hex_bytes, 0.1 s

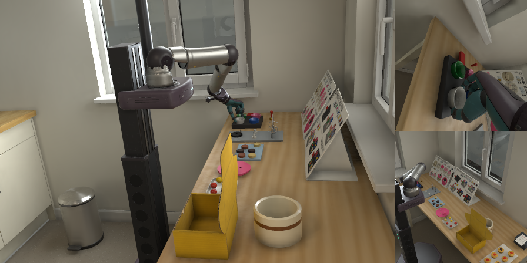R 171 675 2131, 30 91 -28, 68 0 73, 34, tips 15 13 125, 15 79 126, 6 45 65, -10 41 58, -22 41 53. Base. Camera 719, -3 32 95, 100 10 0

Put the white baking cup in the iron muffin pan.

800800800800800800CE6800800800800800800800800800800800800800800800800800800
